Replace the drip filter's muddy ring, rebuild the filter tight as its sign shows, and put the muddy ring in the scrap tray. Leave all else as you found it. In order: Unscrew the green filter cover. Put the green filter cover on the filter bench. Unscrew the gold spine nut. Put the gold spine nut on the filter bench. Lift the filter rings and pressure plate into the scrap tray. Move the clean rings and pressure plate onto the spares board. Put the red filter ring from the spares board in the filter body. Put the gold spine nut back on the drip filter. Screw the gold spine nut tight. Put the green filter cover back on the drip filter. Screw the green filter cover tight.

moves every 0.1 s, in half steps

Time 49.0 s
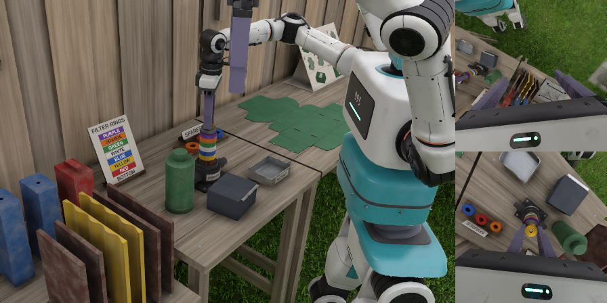C529 R492660564500600500493500400031e553590608 L505570430500600500500500400128e568538411

R502500498500460500500
hold
hold
R502500498500502500510
R502500498500508500500
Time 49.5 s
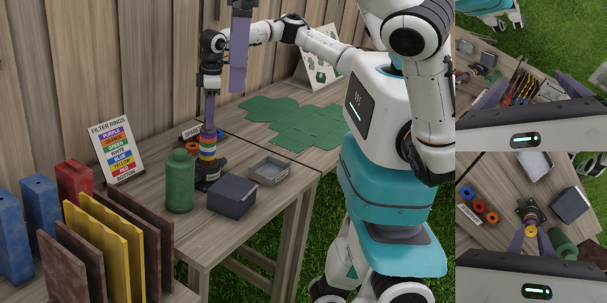C529 R492660564500600500511500401031e553591608 L505570430500600500500500400128e568538411

R502500498500528498500e497492495
R502500498500554498500
R502500498500584500500
R500500500500608500500
R498500502500618500500e500490498
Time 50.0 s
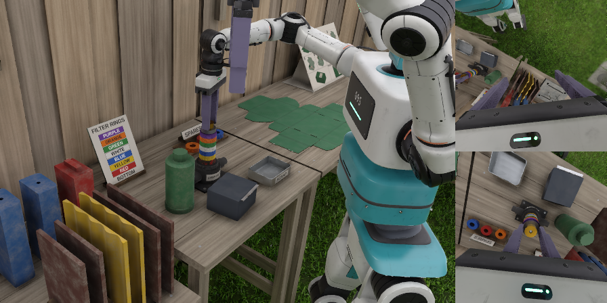C529 R492660564500600500453500412041e553590607 L505570430500600500500500400128e568538411

R498500500500618500500
R500498500500618500500
R502500500500620500500
R500500500500620500500e502490498
R500500500500618500500
